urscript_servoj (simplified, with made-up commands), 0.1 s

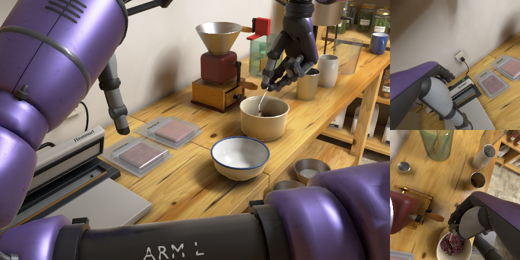R joints 111 59 -96 122 -80 87 -12, 636 -301 127, 20 64 -74, -19 -72 -67, 0, tips 27 71 216, 40 89 218, 10 89 218, -18 75 98, -38 73 89. L joints 91 52 -60 117 67 -97 57, 736 333 248, 0 0 -100, -100 0 0, 168, tips 26 19 216, 37 -182 218, 7 -183 219, -22 -184 213, -49 -181 180. Torso joints 396. Camera 86 727 613, 57 -65 -50, -77 -64 -3
right: servoj([1.9355, 1.0378, -1.6779, 2.1265, -1.3919, 1.5186, -0.2085])
right: rq_move(255)
right: set_thumb([0.027, 0.071, 0.216])
right: set_index([0.040, 0.089, 0.218])
right: set_middle([0.010, 0.089, 0.218])
right: set_ring([-0.018, 0.075, 0.098])
right: set_little([-0.038, 0.073, 0.089])
left: servoj([1.5921, 0.9020, -1.0487, 2.0438, 1.1631, -1.6998, 1.0010])
left: rq_move(0)
left: set_thumb([0.026, 0.019, 0.216])
left: set_index([0.037, -0.182, 0.218])
left: set_middle([0.007, -0.183, 0.219])
left: set_ring([-0.022, -0.184, 0.213])
left: set_little([-0.049, -0.181, 0.180])
set_torso([0.396])

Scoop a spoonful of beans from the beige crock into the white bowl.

right: set_thumb([0.026, 0.081, 0.213])
right: set_index([0.039, 0.086, 0.217])
right: set_middle([0.010, 0.083, 0.215])
